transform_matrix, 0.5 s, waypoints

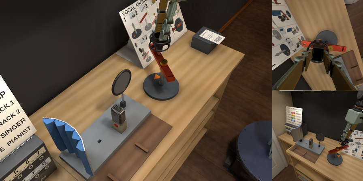R 787 125 1092, 11 8 -99, -56 83 0, 40. Base. Camera 639 995 1711, 19 -64 -75, -96 -29 0
matrix: -0.819 -0.563 0.112 0.787 -0.557 0.827 0.076 0.125 -0.135 0.000 -0.991 1.092; gripper: 0.040
base: 0.000 0.000 0.000

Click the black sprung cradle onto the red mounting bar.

matrix: -0.819 -0.563 0.112 0.789 -0.557 0.827 0.077 0.124 -0.136 0.001 -0.991 1.078; gripper: 0.001
